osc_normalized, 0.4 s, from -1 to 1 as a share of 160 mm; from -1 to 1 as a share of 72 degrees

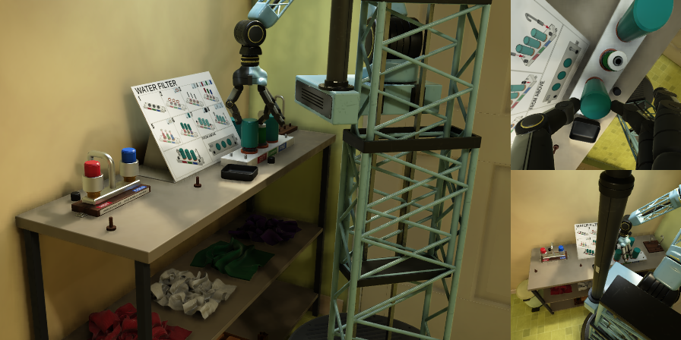R 405 305 996, -1 -3 -100, -25 -97 3, 50, tips 0 -38 175, 30 105 172, 0 35 178, -30 102 174. Camera -1373 762 1400, 92 -25 -30, -25 -97 3

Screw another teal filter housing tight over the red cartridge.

[0.000, 0.001, -0.027, -0.004, 0.001, 0.000, 0.54, 0.000, 0.000, 0.000, 0.000, 0.000, 0.000, 0.000, 0.000, 0.000, 0.000, 0.000, 0.000]
